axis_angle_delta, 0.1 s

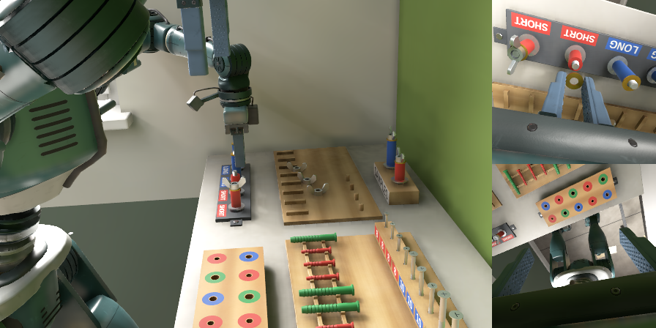R 349 -50 1229, 0 0 -100, 0 -100 0, 110. L 285 359 940, 0 0 -100, -18 98 0, 22. Base. Camera 512 -681 1333, -19 92 -36, 98 18 -7

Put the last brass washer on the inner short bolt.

right position: 0.0 0.0 0.0
left position: -0.1 -0.2 -0.2; rotation: -0.91 0.32 -0.28 0.2; gripper: 0.0
